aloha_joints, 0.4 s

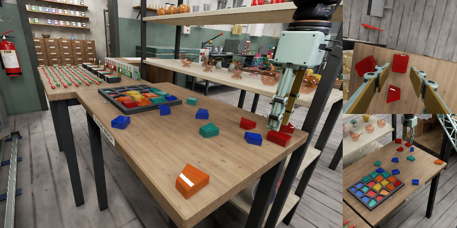R joints 26 65 58 0 57 -119, 953 -447 869, 0 0 -100, -100 -6 0, 59. Torso joints 165. Camera 384 -637 1073, 57 72 -38, 80 -60 6
[0.451, 1.134, 1.018, 0.000, 0.988, -2.080, 0.34, 0.165]

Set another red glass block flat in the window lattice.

[0.449, 1.161, 1.016, -0.003, 0.966, -2.072, 0.30, 0.165]
